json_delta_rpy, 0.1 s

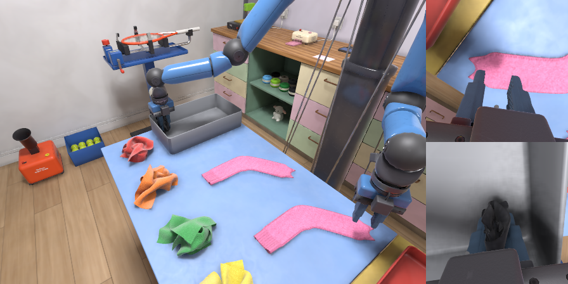R 563 -438 35, 0 0 -100, 100 0 0, 19. L 347 321 77, 0 0 -100, 50 -87 0, 31. Base. Camera 850 402 607, -42 -66 -62, -83 56 -3

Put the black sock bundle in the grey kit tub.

{"right": {"position": {"x": 0.2, "y": -0.2, "z": -4.6}, "grip": 0.13}}
